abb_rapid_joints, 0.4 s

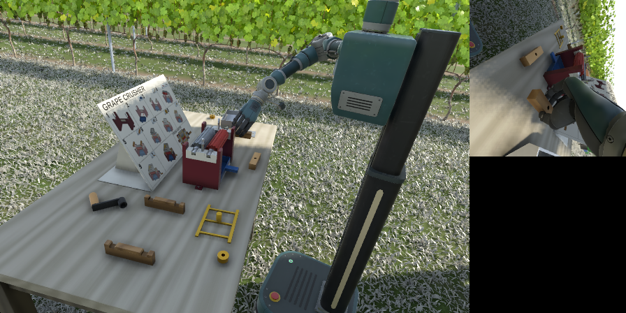R joints 85 57 -119 112 107 -21 -85, 456 -91 848, 44 14 -89, -31 95 0, 21, tips 16 29 124, 21 64 125, 4 64 125, -12 59 122, -28 61 109. Torso joints 715. Base. Camera 4 902 1325, 37 -79 -48, -88 -47 8
MoveAbsJ [84.9,57.2,-118.6,112.3,107.0,-20.6,-84.7], vmax, fine, tool0;
g_MoveTo 20.6;
Set_thumb [16.3,28.5,123.9];
Set_index [21.5,64.2,125.5];
Set_middle [4.0,64.1,125.0];
Set_ring [-12.2,59.5,121.8];
Set_little [-27.5,60.9,109.5];
Set_torso [715.1];
Set_base [0.0,0.0,0.0];

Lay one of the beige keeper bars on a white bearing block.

MoveAbsJ [99.5,52.8,-122.3,123.6,88.8,-21.6,-51.9], vmax, fine, tool0;
g_MoveTo 5.7;
Set_thumb [17.3,49.6,116.8];
Set_index [20.7,50.7,121.3];
Set_middle [4.2,58.2,122.9];
Set_ring [-11.9,56.7,120.8];
Set_little [-27.6,60.8,109.5];
Set_torso [713.3];
Set_base [0.0,0.1,0.0];
